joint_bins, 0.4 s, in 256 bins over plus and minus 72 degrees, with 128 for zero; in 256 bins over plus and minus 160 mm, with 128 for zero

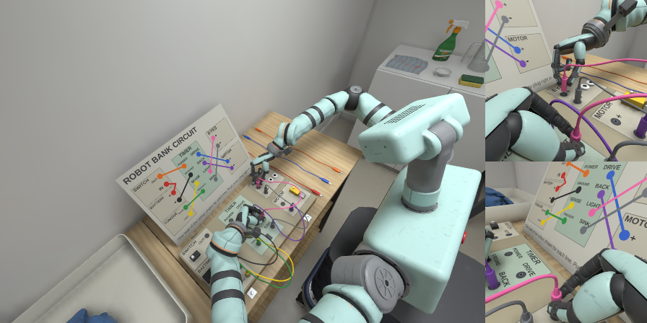R joints 111 46 -82 100 105 -35 68, 524 112 906, -38 56 -74, 83 55 -1, 0, tips 14 30 104, 13 50 105, 5 37 54. L joints 140 109 -132 126 -36 42 157, 432 208 903, -36 -65 -67, -87 49 0, 1, tips 13 -29 104, 13 -47 105, 6 -38 53. Torso joints 104. Base. Camera 221 446 1568, 48 -43 -77, -74 -67 -9

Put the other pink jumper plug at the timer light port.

128 128 128 128 128 128 128 0 129 134 125 130 121 125 128 129 127 128 128 128 128 128 128 128 0 128 128 128 128 128 128 128 128 128 128 128 128 128
